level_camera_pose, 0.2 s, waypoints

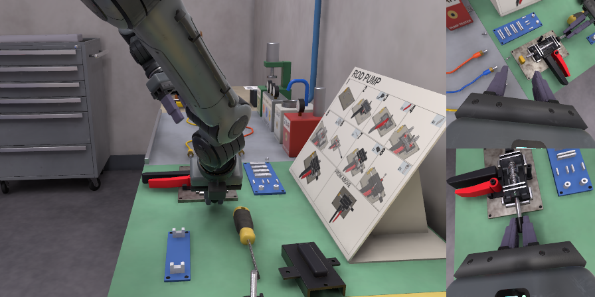R -19 361 800, -5 76 64, 100 0 8, 14. L -98 253 1075, 52 77 -37, -58 0 -82, 52. Base. Camera 388, 0 31 95, 100 0 0
R495590450495576564600500508014 L476563519552577463442500418052 B500500500

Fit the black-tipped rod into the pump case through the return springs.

R495590453495576565600500508000
